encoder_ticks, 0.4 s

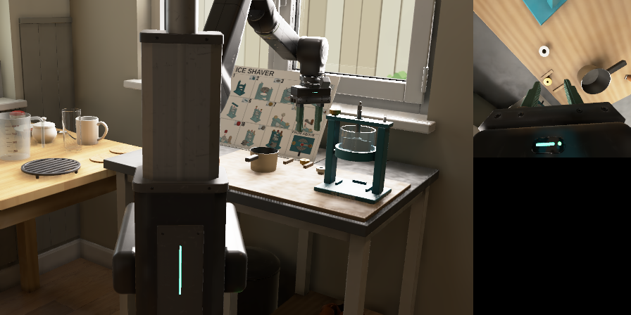R joints 34 44 70 0 67 -51, 500 -372 143, -1 0 -100, -30 95 1, 48. Torso joints 433. Base. Camera -1136 -4 505, 96 -9 -27, -9 -100 3
2431,2549,2840,2046,2808,1468,48,433,0,0,2048

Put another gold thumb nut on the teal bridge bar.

2409,2650,2786,2045,2755,1192,48,433,0,0,2048
